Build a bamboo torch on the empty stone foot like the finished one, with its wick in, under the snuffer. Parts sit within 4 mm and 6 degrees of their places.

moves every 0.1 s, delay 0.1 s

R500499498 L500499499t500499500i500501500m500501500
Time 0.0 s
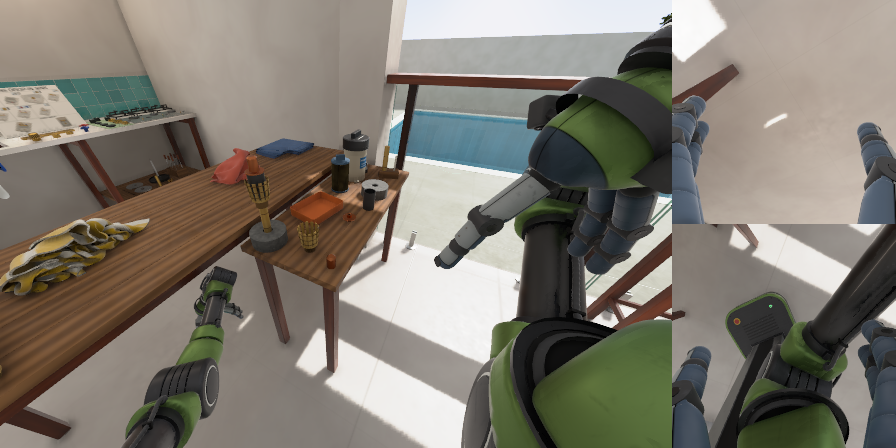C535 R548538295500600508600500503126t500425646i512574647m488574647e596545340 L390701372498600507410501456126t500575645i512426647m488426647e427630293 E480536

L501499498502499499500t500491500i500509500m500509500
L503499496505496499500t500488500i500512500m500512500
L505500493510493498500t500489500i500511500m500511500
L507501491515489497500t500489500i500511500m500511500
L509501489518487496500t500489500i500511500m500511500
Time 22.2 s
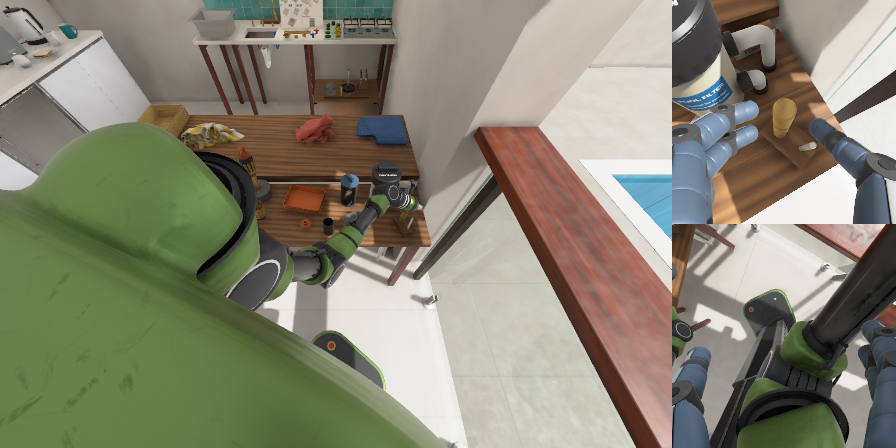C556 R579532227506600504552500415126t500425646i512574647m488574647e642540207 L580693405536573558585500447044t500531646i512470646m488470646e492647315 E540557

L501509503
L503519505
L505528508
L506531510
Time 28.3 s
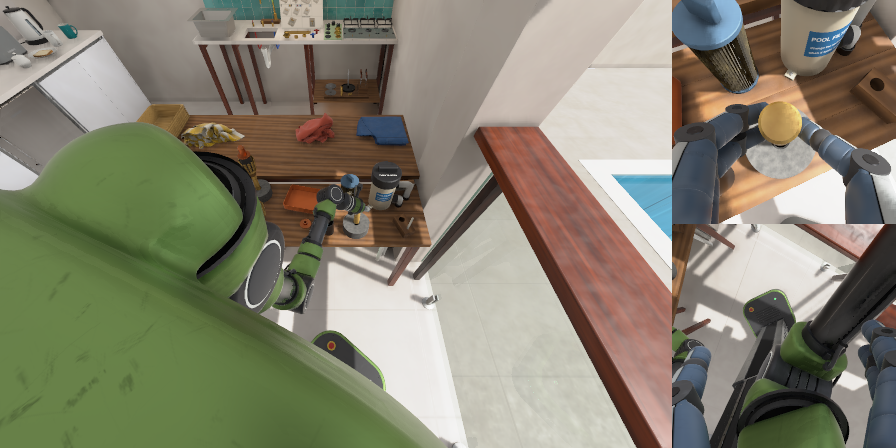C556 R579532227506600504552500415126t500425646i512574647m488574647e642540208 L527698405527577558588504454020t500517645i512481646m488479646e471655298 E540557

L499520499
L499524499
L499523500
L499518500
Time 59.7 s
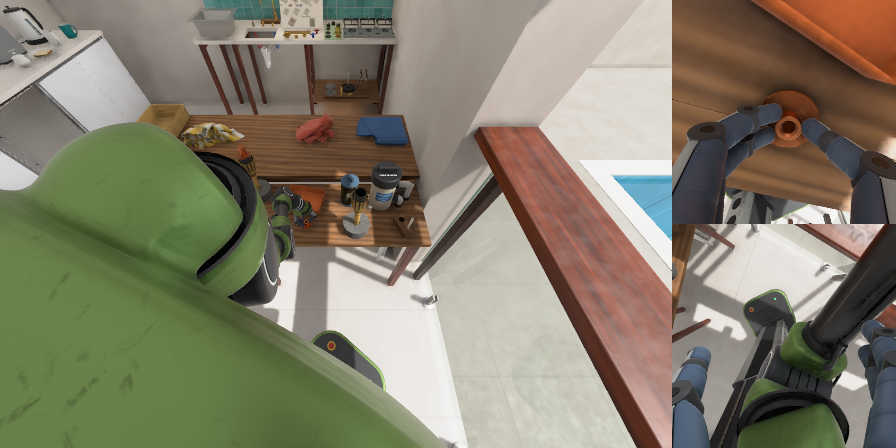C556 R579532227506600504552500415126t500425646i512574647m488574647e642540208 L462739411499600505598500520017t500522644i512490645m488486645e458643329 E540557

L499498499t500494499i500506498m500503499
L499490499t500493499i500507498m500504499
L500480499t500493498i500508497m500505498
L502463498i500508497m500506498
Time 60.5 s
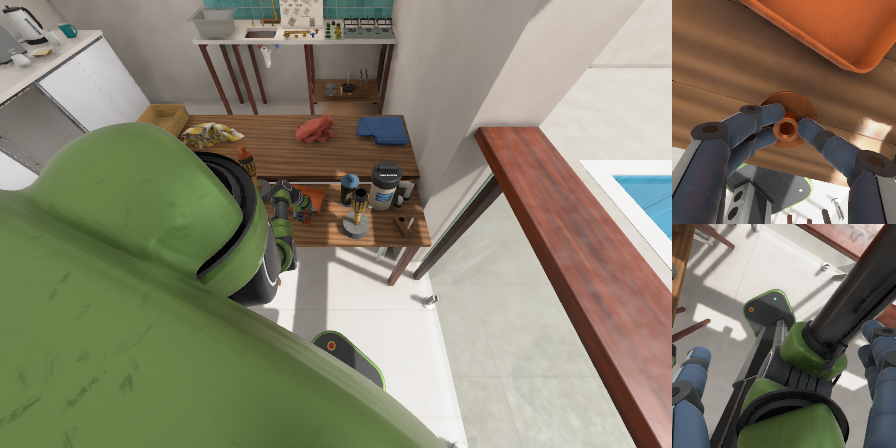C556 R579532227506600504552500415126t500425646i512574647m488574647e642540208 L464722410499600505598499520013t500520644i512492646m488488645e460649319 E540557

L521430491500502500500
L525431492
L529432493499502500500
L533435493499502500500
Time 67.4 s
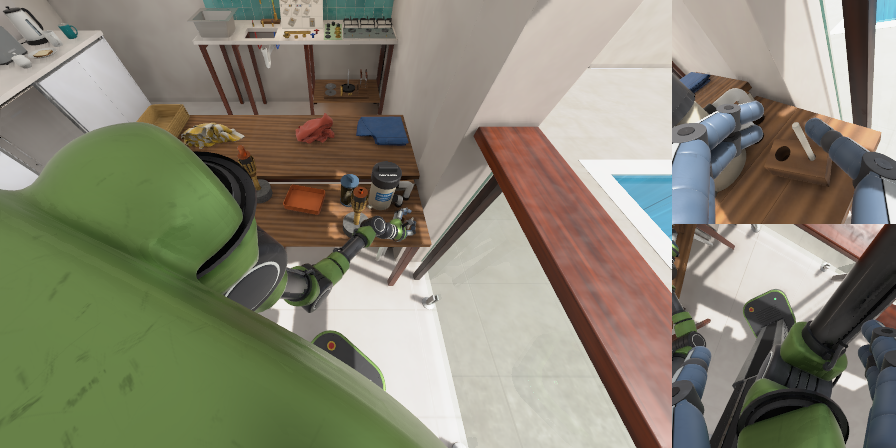C556 R579532227506600504552500415126t500425646i512574647m488574647e642540208 L582704391566528569553547430036t500527645i512474647m488474646e483653302 E540557

L501504500502501500500
hold
L499499500
hold
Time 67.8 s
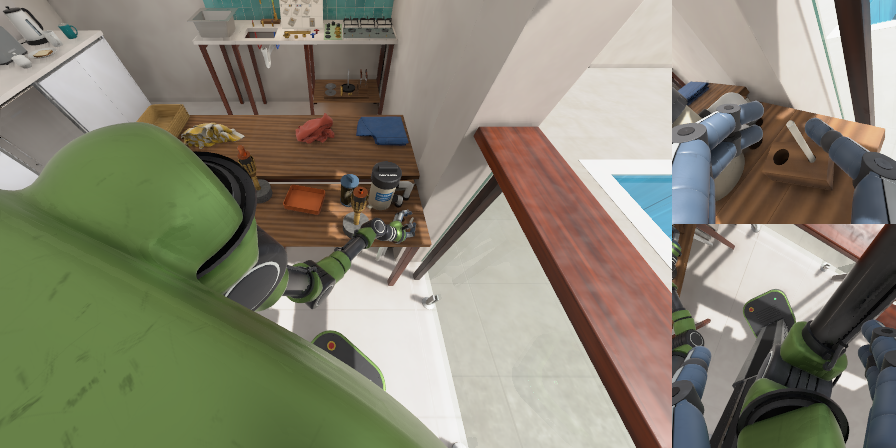C556 R579532227506600504552500415126t500425646i512574647m488574647e642540208 L583706391567526569552550431036t500527645i512474647m488474646e484653303 E540557

hold
hold
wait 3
L503505505t500496500i500504500m500504500
L508512510
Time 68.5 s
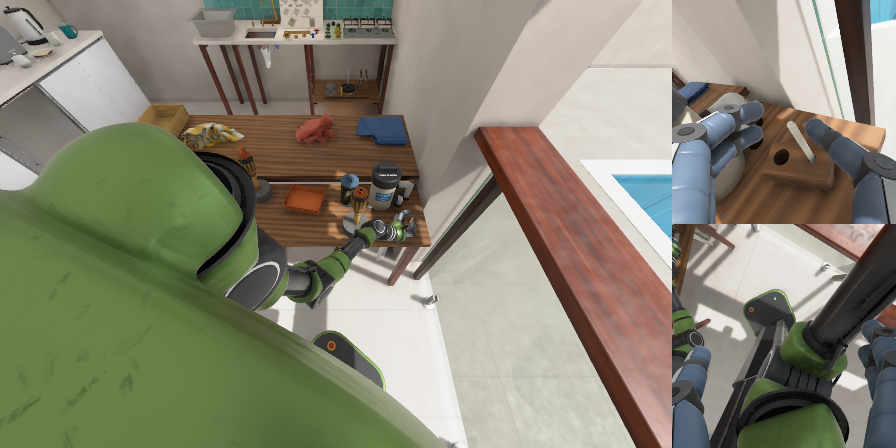C556 R579532227506600504552500415126t500425646i512574647m488574647e642540208 L583706391567526569552550431035t500527645i512475647m488475646e484652303 E540557

L512517513t500499500i500501500m500501500
L513518514t500496499i500504499m500503499
L511516512t500499500i500501500m500501500
L508512509t500497499i500503499m500503499
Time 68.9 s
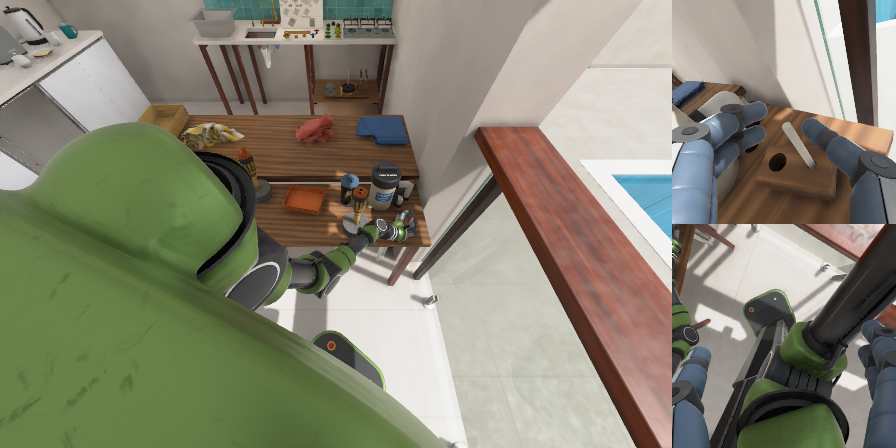C556 R579532227506600504552500415126t500425646i512574647m488574647e642540208 L587711395567526569552550431028t500523645i512478646m488478646e491649310 E540557

L504508505t500494498i500505498m500505499
Lt500490497i500508498m500507498
Lt500501501i500500501m500499501
Li500496502
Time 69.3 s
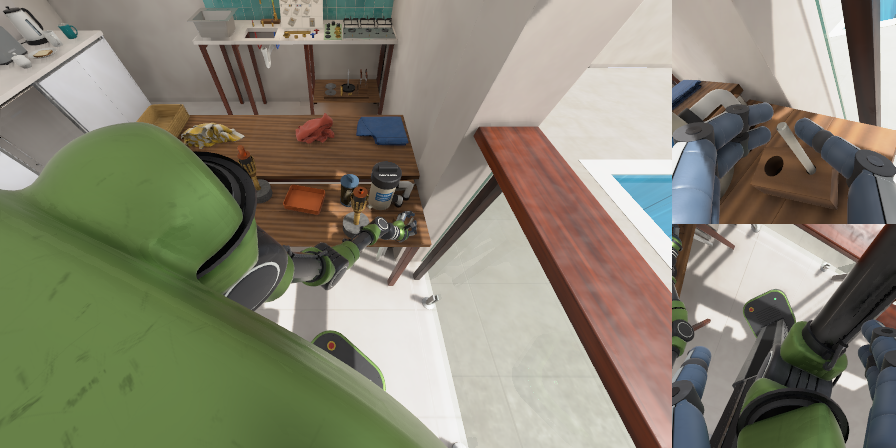C556 R579532227506600504552500415126t500425646i512574647m488574647e642540207 L589713397567526569552550431016t500516643i512484645m488483645e493647313 E540557

hold
L499499500t500503501
Lt500497500i500504500m500504500
Lt500496500i500505500
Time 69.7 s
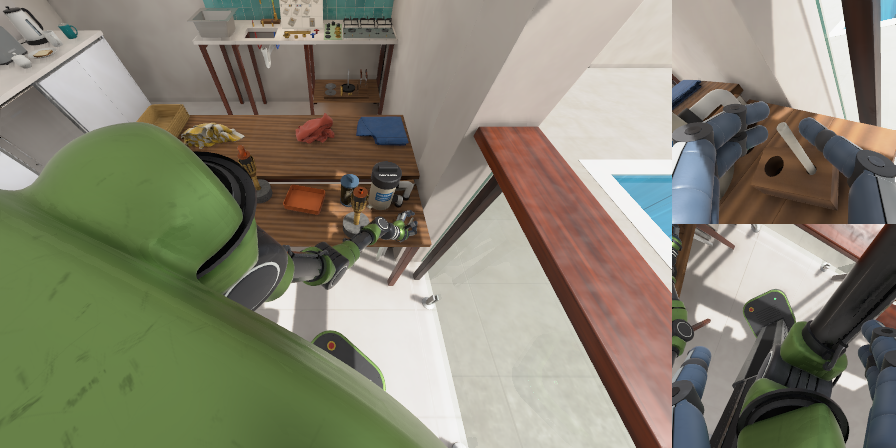C556 R579532227506600504552500415126t500425646i512574647m488574647e642540207 L589713397567526569552550431025t500522645i512479647m488479646e493647314 E540557

Li500505500m500505500
Lt500496500i500505500m500504500
Lt500496500i500505500m500504500
Lt500496500i500505500m500505500
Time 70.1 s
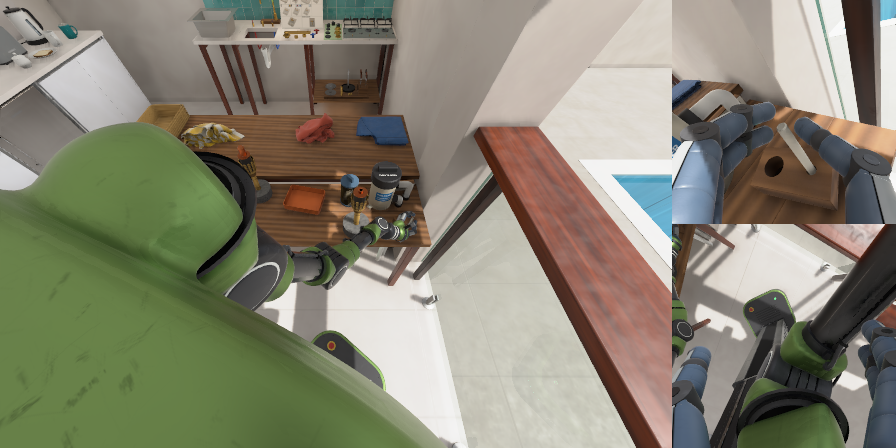C556 R579532227506600504552500415126t500425646i512574647m488574647e642540207 L589713397567526569552550431014t500516645i512486647m488485646e493647314 E540557

Lt500496500i500506499
Lt500496500i500506499m500505500
Lt500496500i500505500m500505500
Lt500496500i500504500m500505500
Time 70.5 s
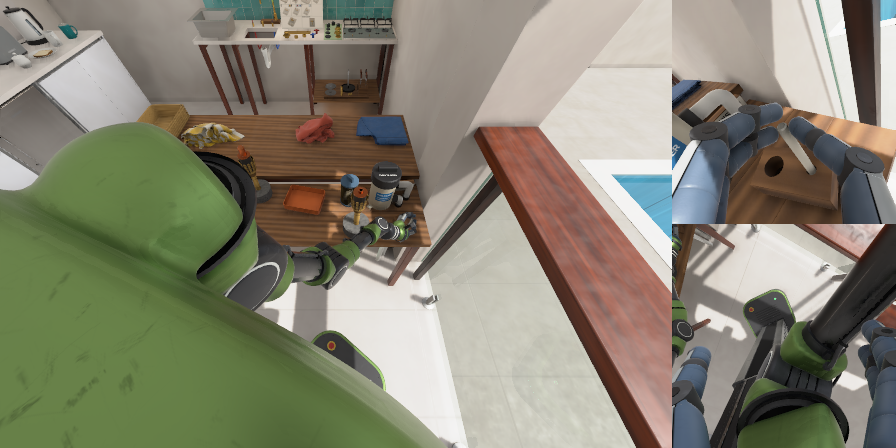C556 R579532227506600504552500415126t500425646i512574647m488574647e642540207 L589713397567526569552550431004t500512645i512492646m488490647e493647314 E540557

Lt500501500i500504500m500501500
Lt500498499i500501499m500502499
L499498500m500503498
L499493500t500496499i500500499
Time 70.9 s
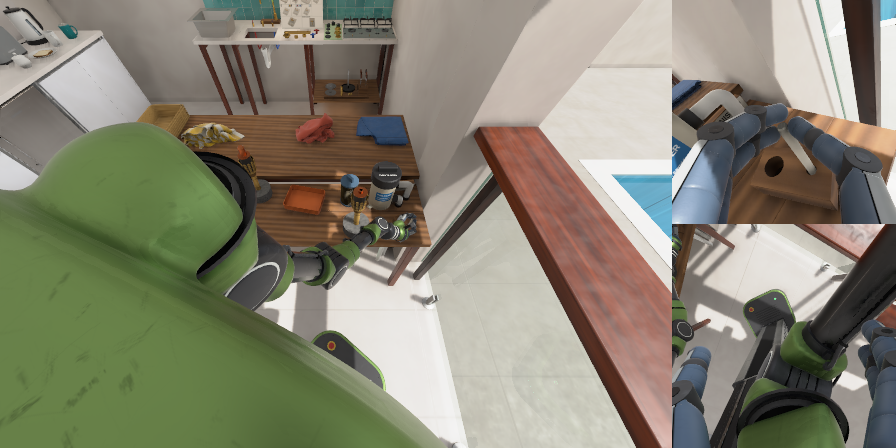C556 R579532227506600504552500415126t500425646i512574647m488574647e642540207 L589713397567526569552550431002t500512645i512494646m488490647e493647314 E540557

L499486500m500503499
L498478500
L498471499
L498462499
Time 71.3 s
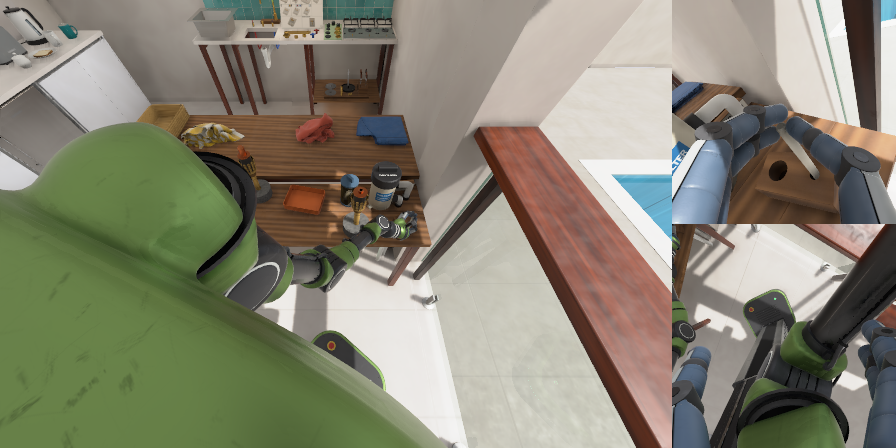C556 R579532227506600504552500415126t500425646i512574647m488574647e642540207 L589708397567526569552549430001t500510645i512495645m488490647e491648311 E540557

L498452500m500504498
L496442500
L492434501
L487430502
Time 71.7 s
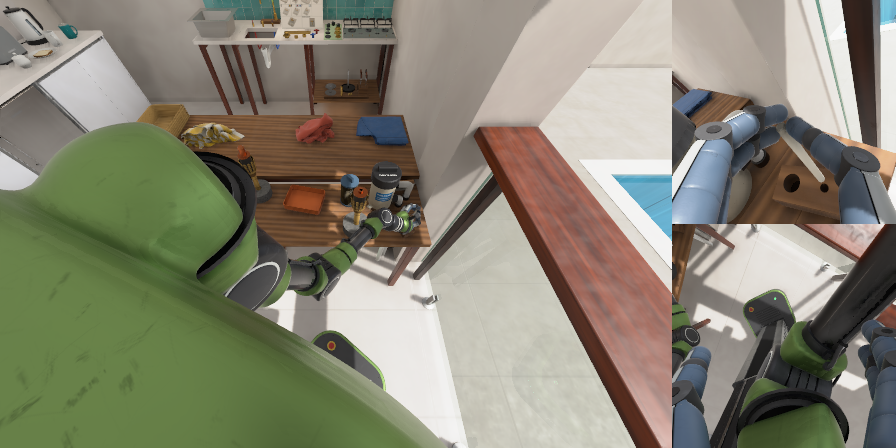C556 R579532227506600504552500415126t500425646i512574647m488574647e642540208 L588692397568526569552549430001t500510645i512495645m488490646e487651306 E540557

L481429503
L475430503
L470432503
L464434504
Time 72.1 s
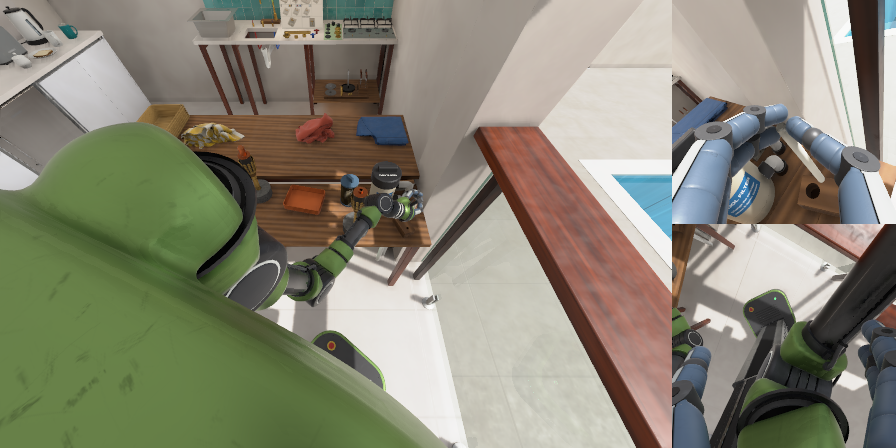C556 R579532227506600504552500415126t500425646i512574647m488574647e642540208 L582670398567526569552549430001t500510645i512495645m488490646e483653303 E540557

L459437505
L453442505501499500500
L449446505501498500500
L445450505500496500500
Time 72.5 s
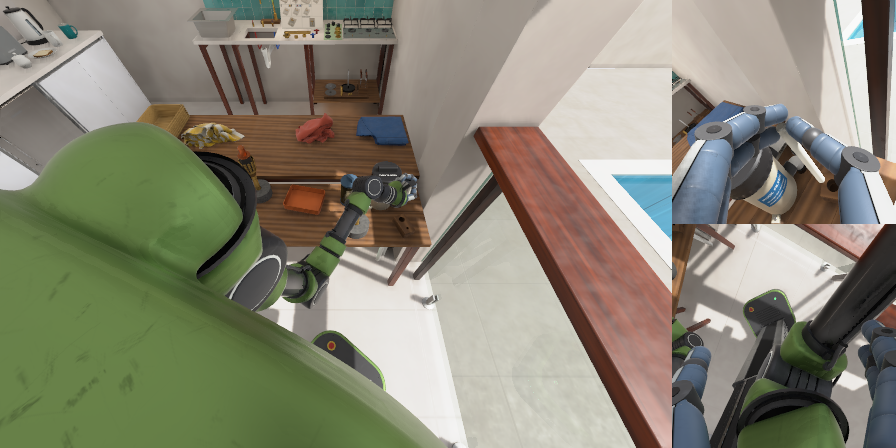C556 R579532227506600504552500415126t500425646i512574647m488574647e642540208 L569652400567526570552550431001t500510645i512495645m488490646e479653302 E540557

L442454505500495499500
L438459505500492500500
L436464505500488500500
L433470505500485500500
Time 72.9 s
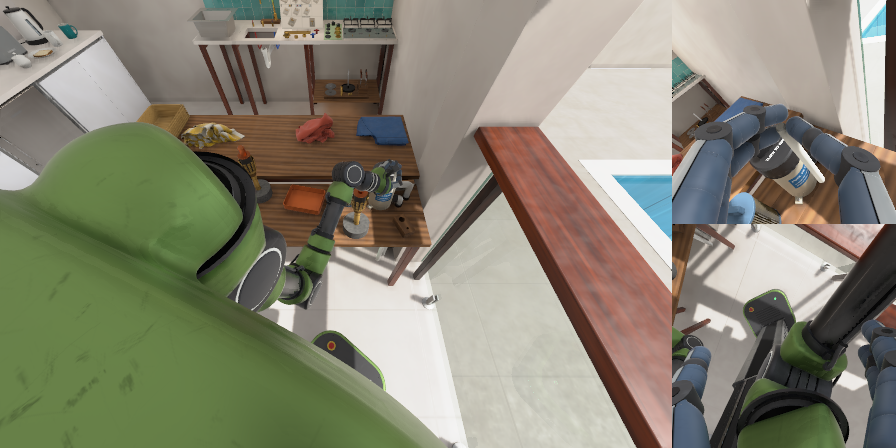C556 R579532227506600504552500415126t500425646i512574647m488574647e642540208 L550638402562526574557550435001t500510645i512495645m488490646e475654301 E540557

L433477505500483500500
L438487505501484500500
L448497504501487500500
L464508502
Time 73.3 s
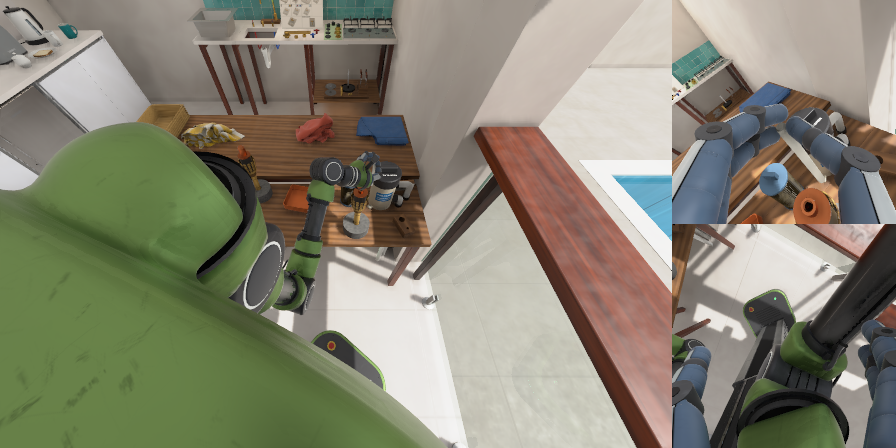C556 R579532227506600504552500415126t500425646i512574647m488574647e642540208 L531633404549526583567550445001t500510645i512495645m488490646e471655297 E540557

L480514501500495500500
L491513500
hold
hold
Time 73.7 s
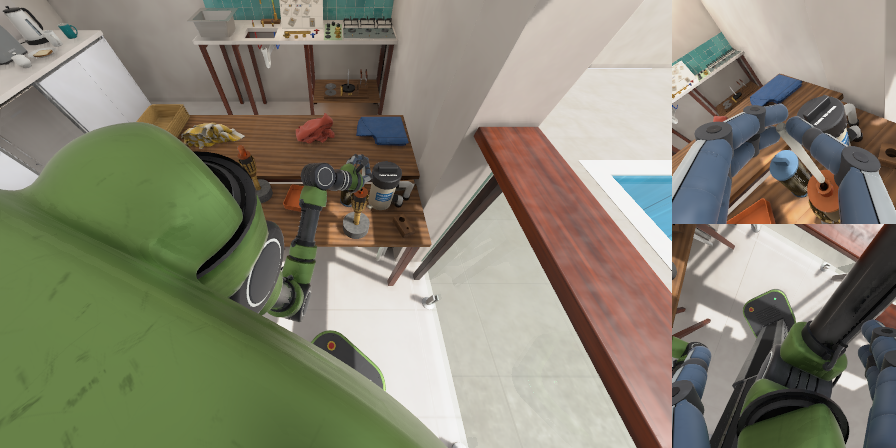C556 R579532227506600504552500415126t500425646i512574647m488574647e642540208 L526637404545526585569550448001t500510645i512495645m488490646e469656293 E540557

hold
hold
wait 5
L500503498501500501500
L500507497503500502500
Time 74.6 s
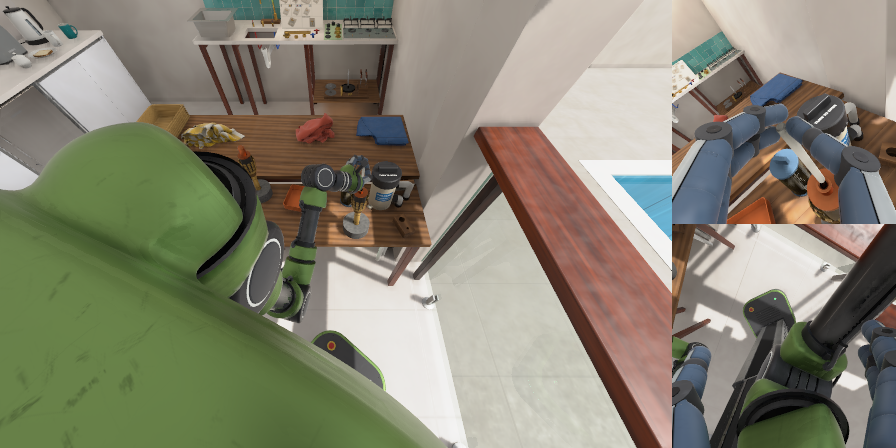C556 R579532227506600504552500415126t500425646i512574647m488574647e642540208 L526637404545526585569550448001t500510645i512495645m488490646e469656293 E540557

L500510497
L500511498502500502500
L499511499
L499512499
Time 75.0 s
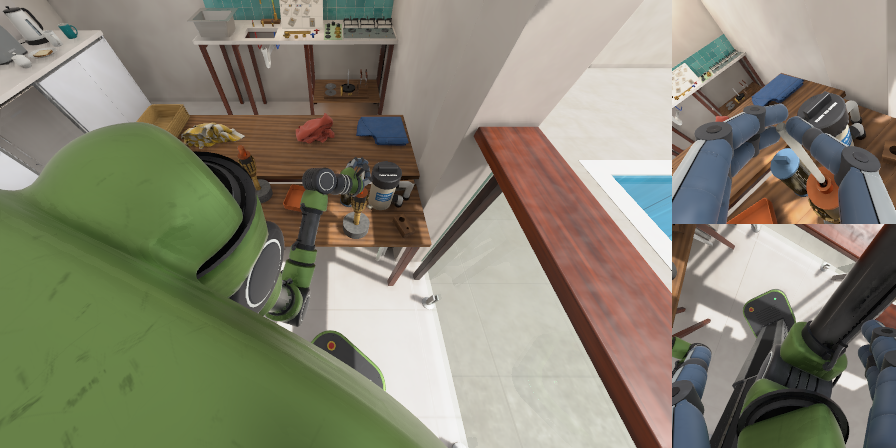C556 R579532227506600504552500415126t500425646i512574647m488574647e642540208 L527640403544525586568553449001t500510645i512495645m488490646e469656290 E540557

L499516500
L499522500
L499529499
L498534499
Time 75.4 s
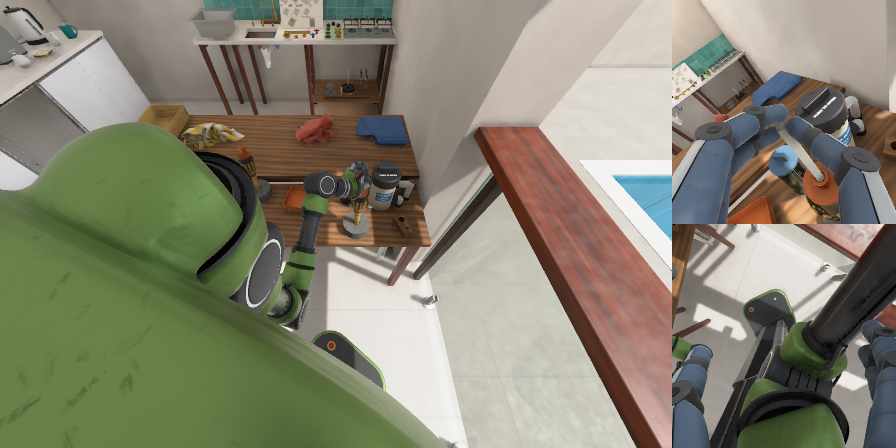C556 R579532227506600504552500415126t500425646i512574647m488574647e642540208 L527646404544525586568553449001t500510645i512495645m488490646e468657288 E540557

L498537499
L498539500
L498538500
L499536500
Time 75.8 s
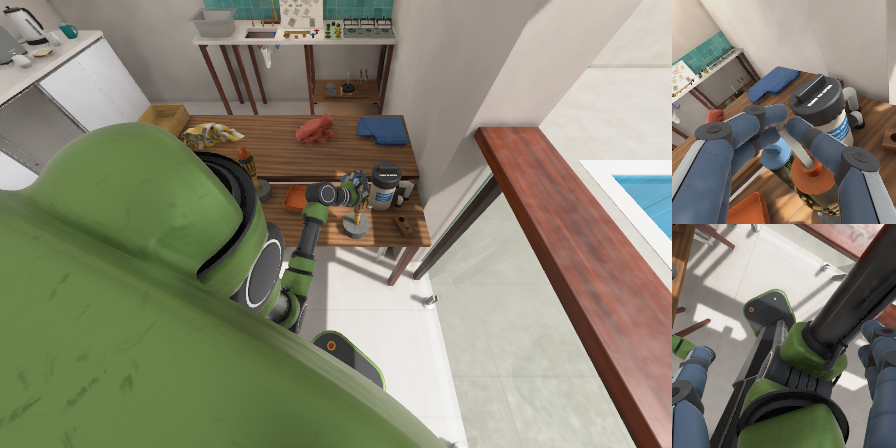C556 R579532227506600504552500415126t500425646i512574647m488574647e642540208 L527657404544525586568553450001t500510645i512495645m488490646e467657284 E540557

L499530499
L499522499
L499513499
hold
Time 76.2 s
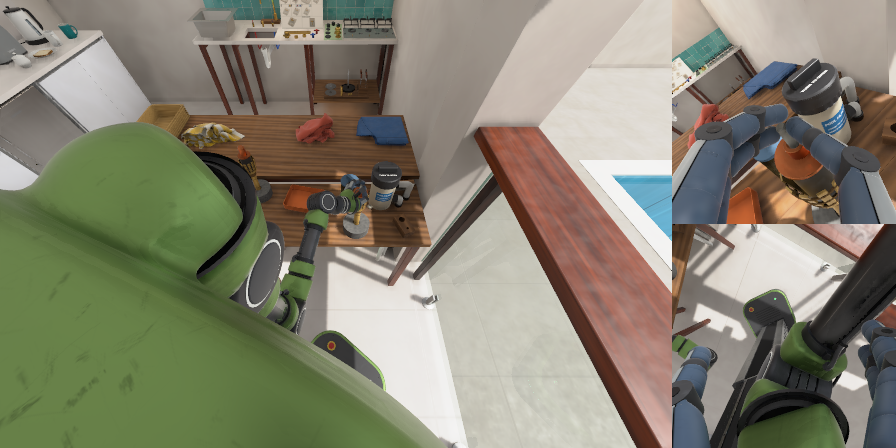C556 R579532227506600504552500415126t500425646i512574647m488574647e642540208 L527666403544525586568553450001t500510645i512495645m488490646e466657282 E540557

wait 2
L498501500
hold
Lt500501500i500499500m500499500
hold
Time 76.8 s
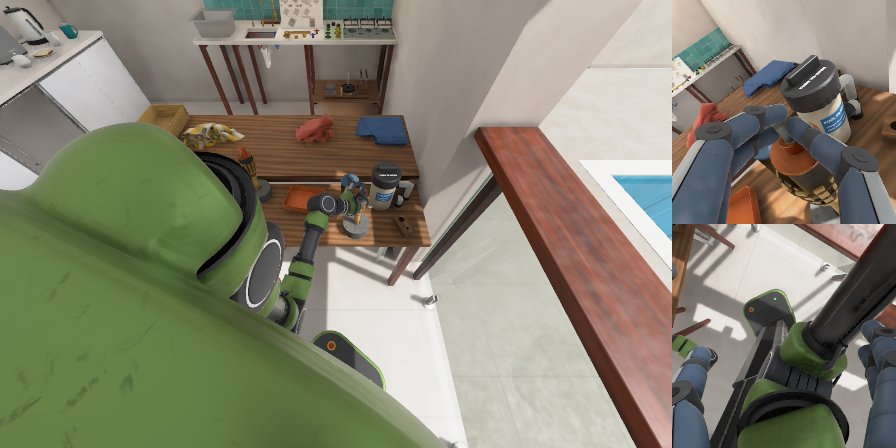C556 R579532227506600504552500415126t500425646i512574647m488574647e642540208 L526667404544525586568553449002t500510645i512494645m488489647e466657282 E540557

Li500497501m500497501
Lt500501499i500497501m500497501
Li500497501m500497501
Lt500501499i500497501m500497501
Lt500501499i500497501m500497501
Lt500501499i500497501m500497501
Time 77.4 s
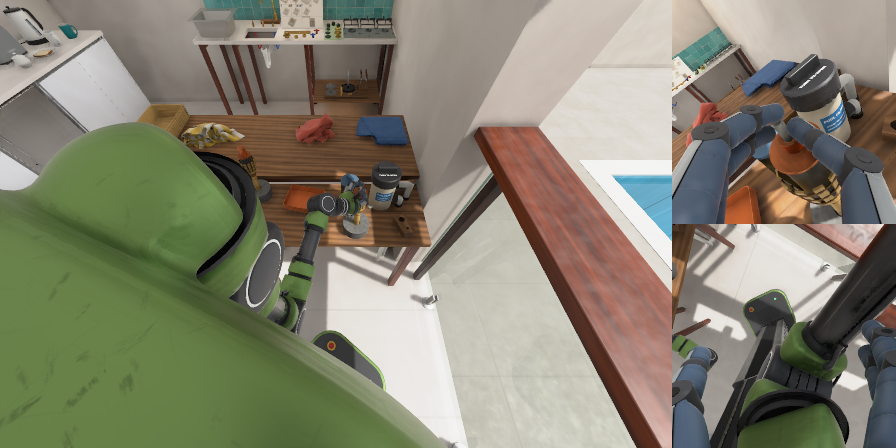C556 R579532227506600504552500415126t500425646i512574647m488574647e642540208 L526668404544525586568553449007t500512644i512491646m488485648e466657282 E540557

Lt500502500i500497501m500497501
Lt500503501i500497501m500497501
Lt500504501i500497501m500497501
Li500497501
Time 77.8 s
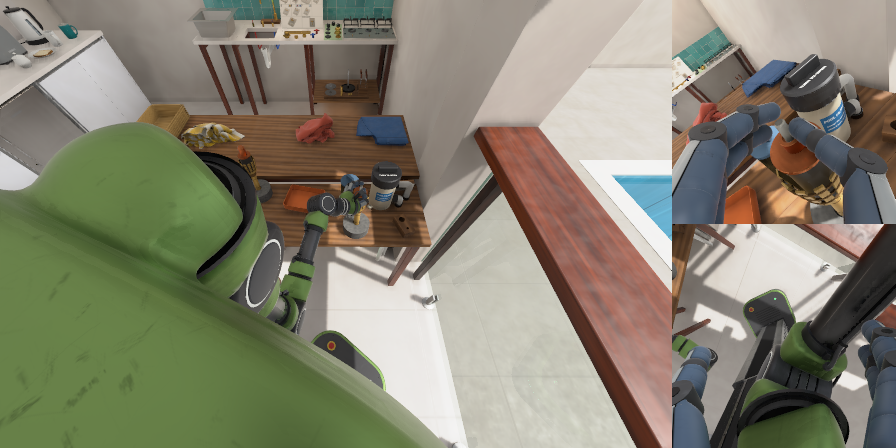C556 R579532227506600504552500415126t500425646i512574647m488574647e642540208 L526668404544525586568553449012t500514644i512488647m488482649e466657282 E540557

Lt500503500i500497501m500498500
Lt500503501i500497501m500498500
Lt500503501i500497501
Lt500503501m500498500
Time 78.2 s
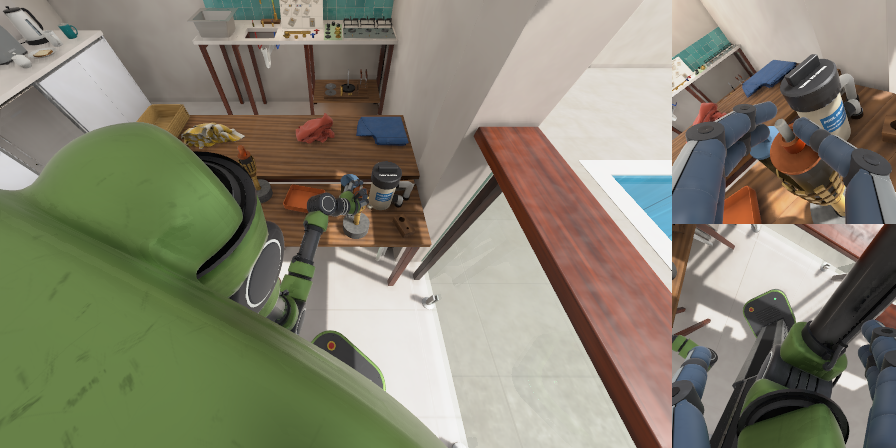C556 R579532227506600504552500415126t500425646i512574647m488574647e642540208 L526667404544525586568553449019t500517645i512484649m488480649e466657282 E540557

Li500498500m500498500
L499499499t500502500i500498500m500498500
L500496498t500502500i500498500m500498500
L499492496t500502500i500498500m500498500
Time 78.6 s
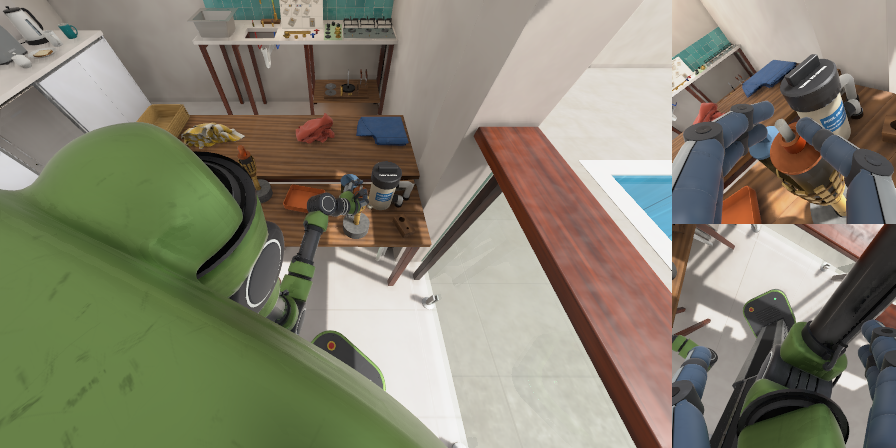C556 R579532227506600504552500415126t500425646i512574647m488574647e642540208 L526667404544525586568553449024t500520645i512482649m488477649e466657282 E540557

L496486490t500502500i500498500m500498500
L491480484t500503500i500497500m500497500
L484480482499499499500
L475482484498497498500t500503500i500497500m500497500
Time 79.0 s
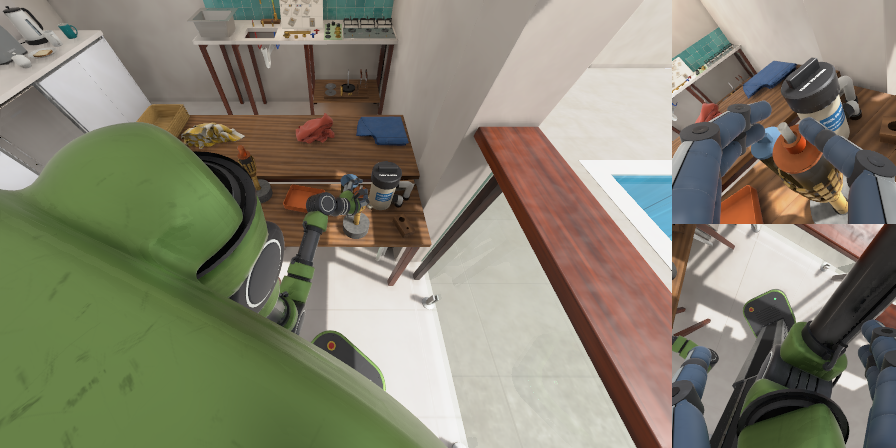C556 R579532227506600504552500415126t500425646i512574647m488574647e642540208 L525663400544525586568553449029t500523645i512480649m488475649e465657279 E540557

L460489489497494497500i500497500m500497500
L446496494495491495500i500497500
L435504498494488494500t500501500i500497500m500497500
L430509499492486493500i500497500m500497500
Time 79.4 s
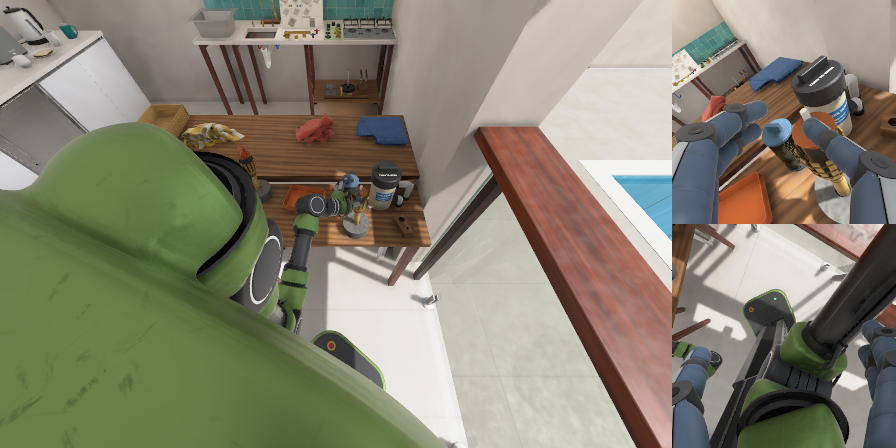C556 R579532227506600504552500415126t500425646i512574647m488574647e642540208 L513660397540527588573549452034t500525645i512476649m488472650e465657273 E540557

L428514499491484493500i500497501
L427517499491483492500i500496501m500497500
L428520499490482492500m500497500
L428523499490481491500
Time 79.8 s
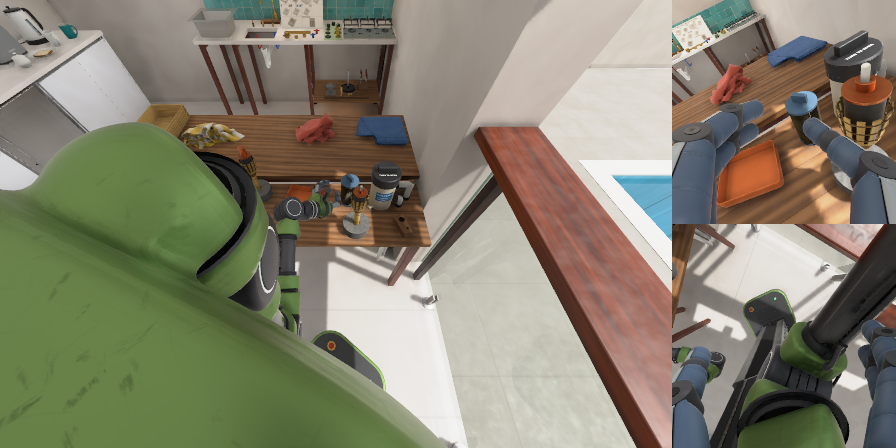C556 R579532227506600504552500415126t500425646i512574647m488574647e642540208 L491664397528533590584538461038t500526645i512473650m488469650e467656269 E540557

L429525498489481491500i500498500m500497500
L430526498489480491500m500497500
L431528497489479491500i500498500
L432530497489478492500m500497500
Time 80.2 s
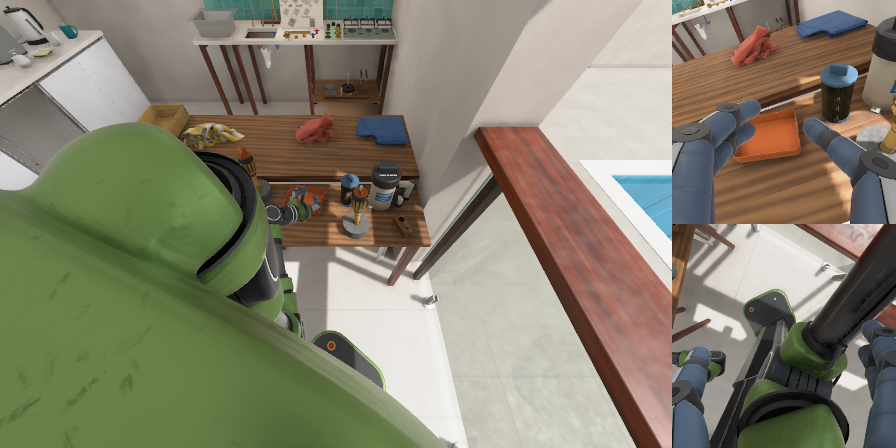C556 R579532227506600504552500415126t500425646i512574647m488574647e642540208 L469672397513541590593526475041t500526645i512471650m488466650e470656270 E540557

L433532496489478492500i500498500
L434533495488477492500m500497500
L436535494488477492500i500498500
L437537494489477492500m500498500
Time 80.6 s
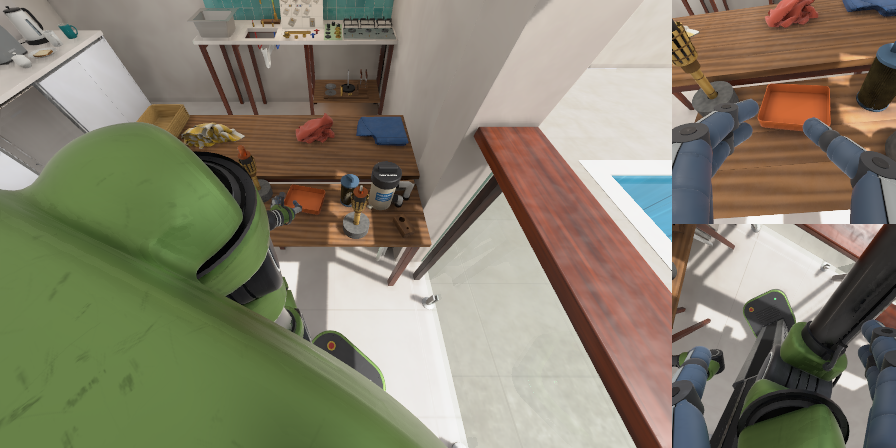C556 R579532227506600504552500415126t500425646i512574647m488574647e642540208 L448683396497552585599515495043t500526645i512469650m488463649e470656273 E540557

L437538494489477492500i500498500m500498500
L438540493490478492500m500498500
L439542492490478492500m500498500
L440544492491479492500i500498500m500498500
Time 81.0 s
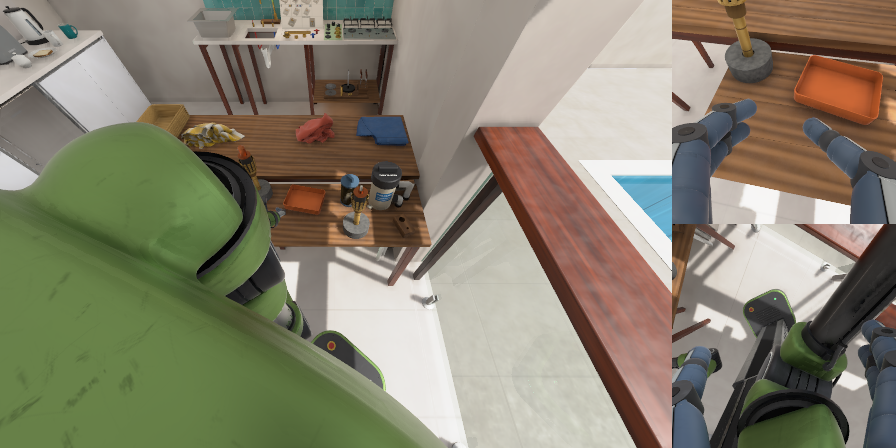C556 R579532227506600504552500415126t500425646i512574647m488574647e642540208 L428695394482562576598507517044t500526645i512467650m488461649e468657278 E540557

L442546491491480493500
L443548491491481493500m500498500
L446549491492482494500i500498500
L449550492493484494500
